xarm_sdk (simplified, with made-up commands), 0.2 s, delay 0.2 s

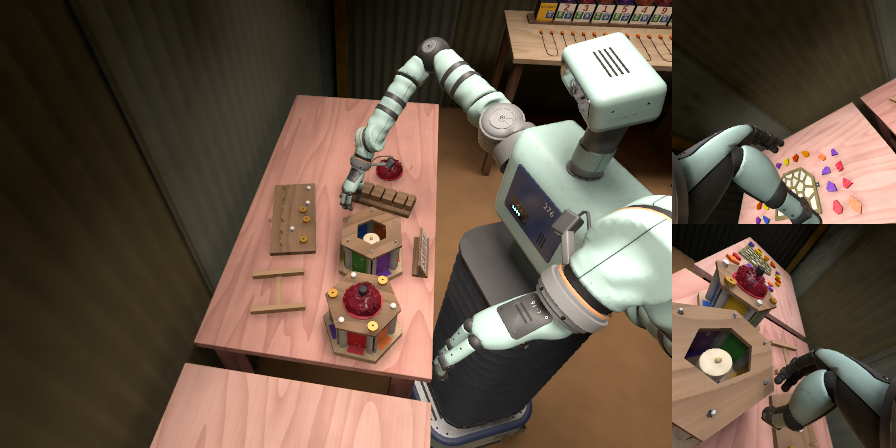R 376 -363 1054, 0 1 -100, 81 59 1, 29, tips 13 17 105, 20 59 105, 6 59 106. L 421 342 1529, 0 0 -100, -100 0 0, 81, tips 13 10 103, 18 -89 104, 3 -90 105. Base. Camera 613 498 1987, -13 -64 -76, -97 24 -3
right.set_servo_cartesian([375.8, -362.9, 1054.2, 179.6, -0.3, 125.9])
right.set_gripper_position(306)
right.move_thumb(12.5, 17.4, 104.6)
right.move_index(20.3, 58.9, 105.5)
right.move_middle(5.6, 59.2, 105.5)
left.set_servo_cartesian([421.1, 341.9, 1529.2, -179.8, 0.1, -90.0])
left.set_gripper_position(850)
left.move_thumb(12.7, 10.3, 103.3)
left.move_index(17.8, -89.0, 104.3)
left.move_middle(3.5, -89.5, 105.2)
base.move(0.0, 0.0, 0.0)

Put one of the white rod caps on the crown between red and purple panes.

right.set_servo_cartesian([462.0, -405.8, 1026.2, 179.7, -0.1, 117.8])
right.set_gripper_position(268)
right.move_thumb(12.6, 19.6, 104.5)
right.move_index(20.2, 58.4, 105.4)
right.move_middle(5.6, 58.0, 105.5)
left.set_servo_cartesian([421.2, 341.7, 1529.3, -179.9, 0.0, -90.0])
